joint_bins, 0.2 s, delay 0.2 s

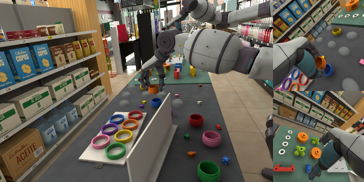R joints 104 22 -67 102 47 -98 67, 763 58 272, 0 0 -100, 100 0 0, 119, tips 21 -14 152, 30 130 154, 6 130 155. L joints 16 65 20 103 68 -68 0, 617 628 107, 1 -1 -100, -100 6 -1, 49, tips 22 -22 153, 30 -92 155, 6 -91 155. Torso joints 465. Base. Camera 179 1320 402, 58 -73 -35, -80 -58 -12

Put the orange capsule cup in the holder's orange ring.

128 128 128 128 128 128 128 255 128 128 128 128 128 128 128 128 128 130 130 131 111 125 130 130 74 128 128 128 128 128 128 128 128 128 128 128 128 128
